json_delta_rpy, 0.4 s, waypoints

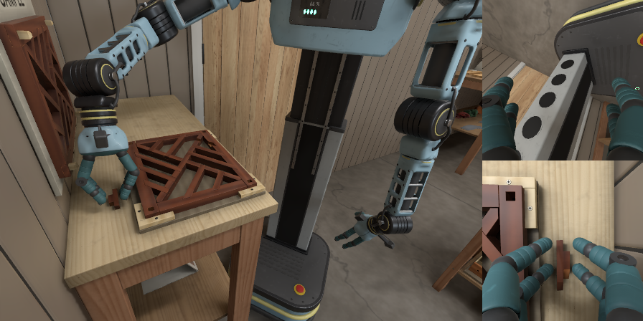R 547 -291 900, 27 27 -93, 80 -59 6, 23, tips 19 -20 131, 19 20 131, -19 20 131, -19 -20 131. L 26 232 562, -51 -32 -80, 84 -37 -39, 112, tips 19 66 131, 19 -66 131, -19 -66 131, -19 66 131. Base. Camera 780 83 1220, -78 -33 -52, -43 90 6

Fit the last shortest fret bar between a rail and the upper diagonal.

{"right": {"position": {"x": 0.6, "y": -0.7, "z": -6.7}, "rotation": {"roll": -0.1, "pitch": -0.2, "yaw": -0.1}, "grip": 0.08, "thumb": {"thumb_x": 0.0, "thumb_y": 9.3, "thumb_z": 0.0}, "index": {"index_x": 0.0, "index_y": -7.8, "index_z": 0.0}, "middle": {"middle_x": 0.0, "middle_y": -7.8, "middle_z": 0.0}, "ring": {"ring_x": 0.0, "ring_y": 7.8, "ring_z": 0.0}}, "left": {"position": {"x": -0.2, "y": 0.1, "z": -0.1}, "thumb": {"thumb_x": 0.0, "thumb_y": 0.1, "thumb_z": 0.0}, "ring": {"ring_x": 0.0, "ring_y": 0.1, "ring_z": -0.1}}}
